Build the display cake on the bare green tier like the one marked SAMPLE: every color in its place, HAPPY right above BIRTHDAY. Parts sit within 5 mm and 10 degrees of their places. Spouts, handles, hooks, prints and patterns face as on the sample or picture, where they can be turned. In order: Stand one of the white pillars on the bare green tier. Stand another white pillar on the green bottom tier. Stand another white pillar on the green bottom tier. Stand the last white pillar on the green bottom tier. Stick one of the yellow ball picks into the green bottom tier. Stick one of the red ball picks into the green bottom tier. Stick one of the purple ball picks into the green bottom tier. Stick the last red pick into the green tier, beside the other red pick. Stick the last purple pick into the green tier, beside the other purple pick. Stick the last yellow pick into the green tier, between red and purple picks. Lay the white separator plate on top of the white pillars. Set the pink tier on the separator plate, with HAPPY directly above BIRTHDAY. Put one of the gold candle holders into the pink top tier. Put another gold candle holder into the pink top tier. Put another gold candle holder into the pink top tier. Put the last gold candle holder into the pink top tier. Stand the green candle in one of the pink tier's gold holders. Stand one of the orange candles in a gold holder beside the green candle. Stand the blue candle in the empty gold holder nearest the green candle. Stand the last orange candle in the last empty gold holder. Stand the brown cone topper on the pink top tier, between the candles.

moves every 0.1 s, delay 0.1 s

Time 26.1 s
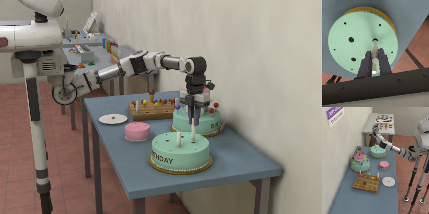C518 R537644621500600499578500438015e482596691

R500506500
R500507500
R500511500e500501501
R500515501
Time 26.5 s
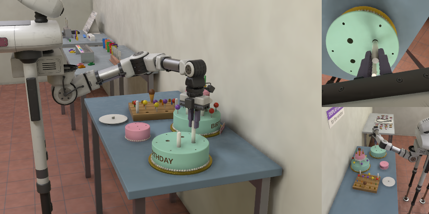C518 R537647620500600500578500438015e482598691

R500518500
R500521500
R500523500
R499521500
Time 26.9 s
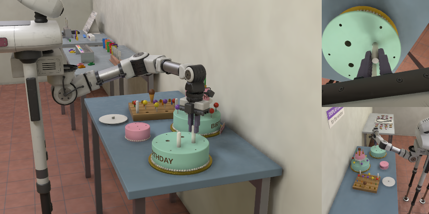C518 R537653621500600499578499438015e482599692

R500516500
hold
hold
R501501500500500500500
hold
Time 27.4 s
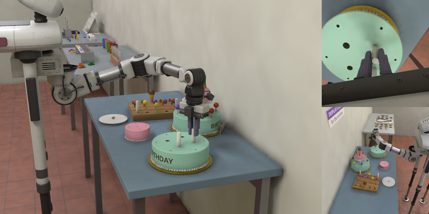C518 R537655621501600499578499438015e483601692

hold
hold
R500500500500500500500
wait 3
R500500500500500500513
hold
hold
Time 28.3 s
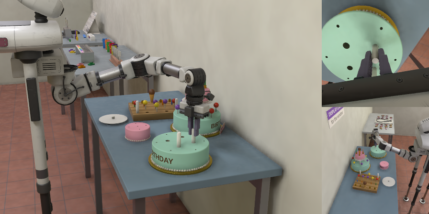C518 R537655621500600499578499438015e483600692

hold
hold
hold
R500499500
R500493500
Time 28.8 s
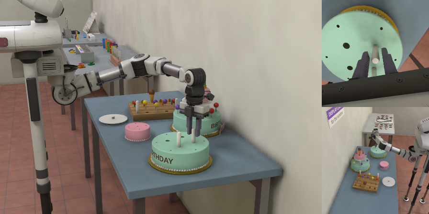C518 R537655621500600499578499438028e483600692

R499484500
R498469504
R496460512
R490464529
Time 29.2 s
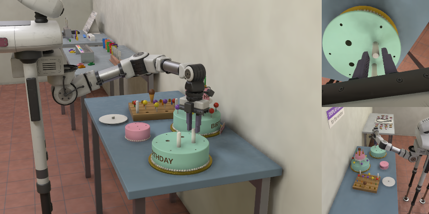C518 R537649621500600499578499438028e482598692

R484477544
R481491553
R479499555
R479504556
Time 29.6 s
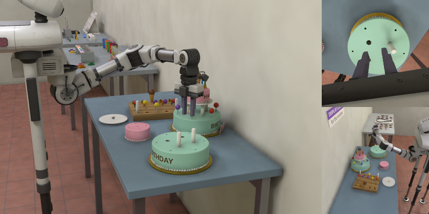C518 R531638636501600499578499438028e475592706

R479505556
R479505556
R479505556
R480505556
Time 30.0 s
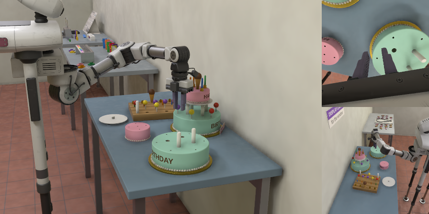C518 R523640658501600499578499438028e464592726

R481505556
R482505557
R483505557
R485505558e462505527
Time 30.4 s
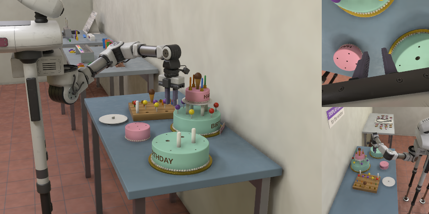C518 R515642681501600499578499438028e449594741

R488504558
R492505559
R496505559
R500505559
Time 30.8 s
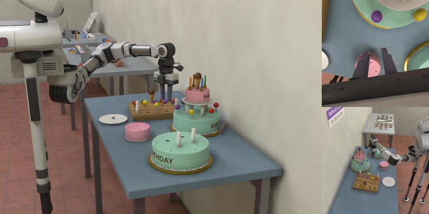C518 R509644704500600499578499438028e434597752

R505505559
R511505557
R517505556501500500500
R521506555
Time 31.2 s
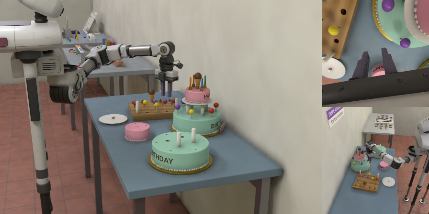C518 R511646727500600499578499438028e427602756

R524508554
R524514551
R522522546
R516533532
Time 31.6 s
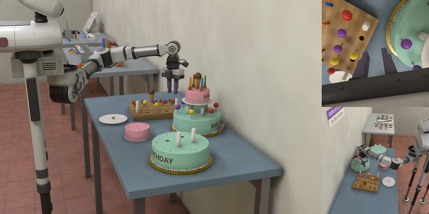C518 R519649749500600499578500438028e431605755

R510538518
R505534506
R502524502
R500512499
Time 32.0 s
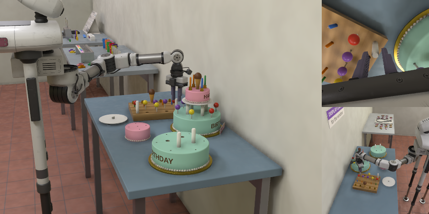C518 R523662759500600500578500438028e434612755

hold
hold
R500500500501500500481
hold
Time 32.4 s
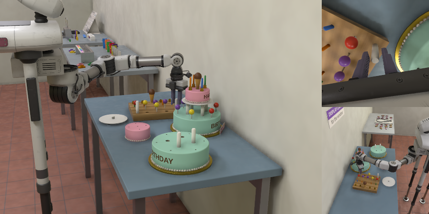C518 R523665758500600500578500438028e434614756

hold
hold
hold
hold
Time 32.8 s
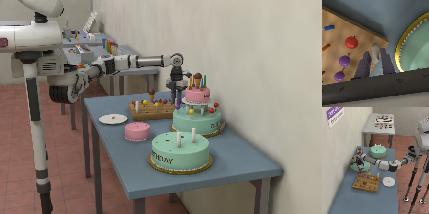C518 R523665759500600501578501438016e434613756

hold
R501493500
R501483500
R500469500
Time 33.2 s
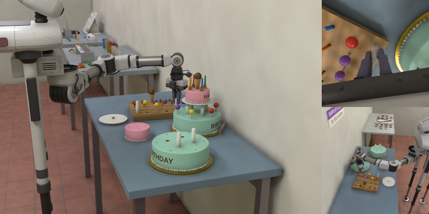C518 R524664759500600501578501438015e434613756

R499457499
R495453490
R488456477
R480468464
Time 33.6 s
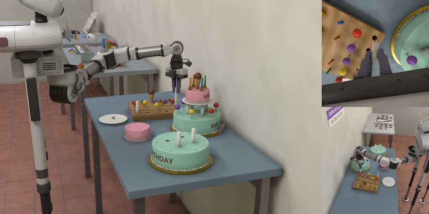C518 R522648756500600501578500438015e434606754

R474480455
R473491450499500501500
R474496447
R478498445
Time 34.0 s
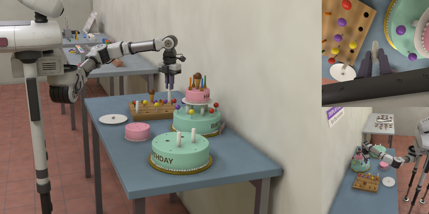C518 R513640738500600501578501438015e427600755

R482499443
R487499442
R491499441
R495498441
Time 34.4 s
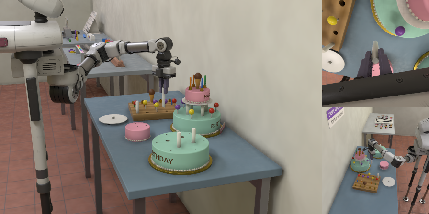C518 R506640716500600501578501438015e427597754

R497498440e523488485
R499499441
R501499441
R503498441
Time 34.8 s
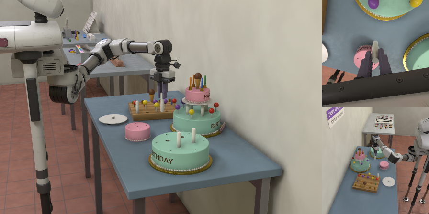C518 R506639692500600501578501438015e435593749

R504498441e538501476
R505498441e541507474
R506499441
R505499441
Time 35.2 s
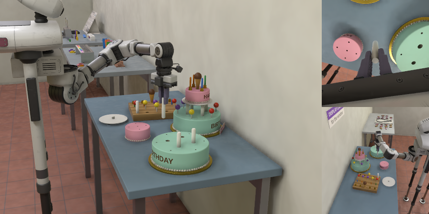C518 R508638668500600501578501438015e450592739

R505498441
R505498442
R505499442e533505458
R505502445e532512459
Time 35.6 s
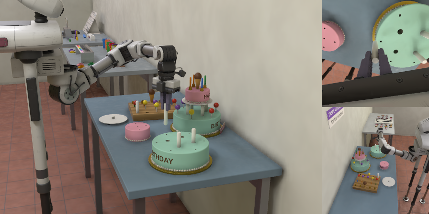C518 R510638645499600501578501438015e464590724

R504506450e526511462
R504510463
R502513477
R501511489
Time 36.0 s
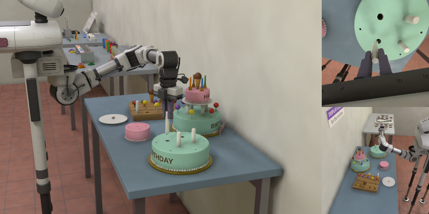C518 R512640627500600500578501438015e475593708

hold
hold
hold
R500504500
R499509500
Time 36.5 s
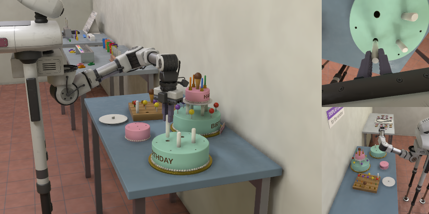C518 R512642625500600500578500438015e476594707

R499510500
R500507500500500499500
R500506500
R500507500
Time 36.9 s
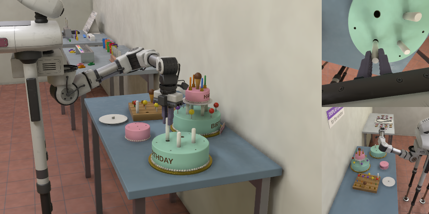C518 R512646625500600500578500438015e476596707

R500511500
R500514500
R500518500
R500522500
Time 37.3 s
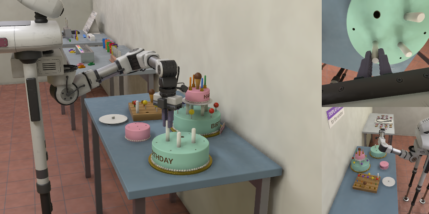C518 R512649625501600500578499438015e477597707

R500523500
R500522500
R500516500
hold
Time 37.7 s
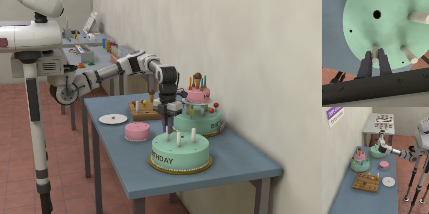C518 R512655625501600500578499438015e477600708

hold
R501501500500500500500
hold
hold
hold
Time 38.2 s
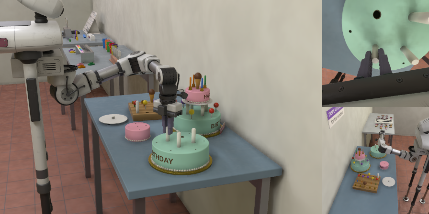C518 R512655625501600500578499438015e477600708

R500500500500500500500
hold
hold
hold
R500500500500500500513
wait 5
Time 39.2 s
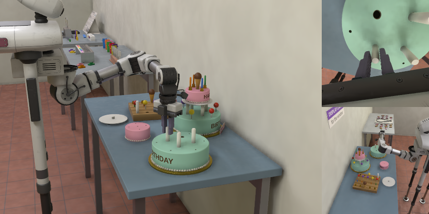C518 R512655625501600500578499438027e477600708

R500499500
R500494500
R499485501
R498470505
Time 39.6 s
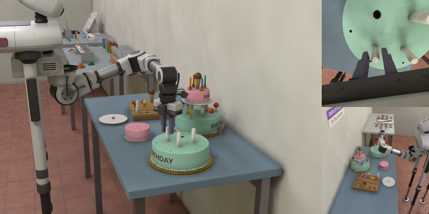C518 R512654625501600500578499438028e477600708

R495461513
R489465528500500501500
R483478543
R480491552
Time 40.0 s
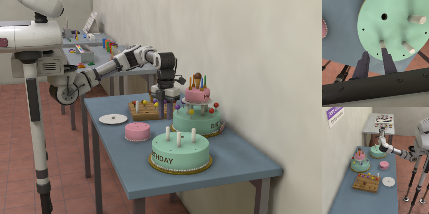C518 R509641632501600500578500438028e473594712

R479499554
R479503554
R479504555
R478504555
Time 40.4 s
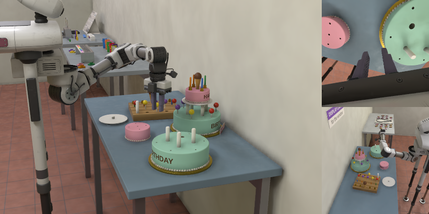C518 R500640654501600500578500438028e461595730

R478504555
R479505555
R481504555
R482504555e448504528
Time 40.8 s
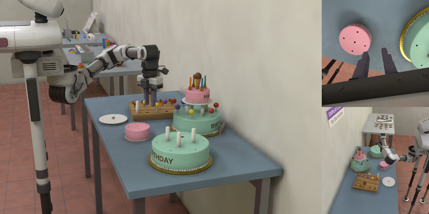C518 R491642676500600500578500438028e444600747

R482504555e443498524
R482504556e444501520
R483504556e447507517
R485504556e447502512
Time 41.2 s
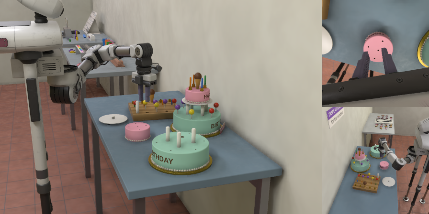C518 R484643698500600500578500438028e422601757

R486504557e449500508
R488504557e455506506
R489505557e458501502
R490506557500500500500e461497499
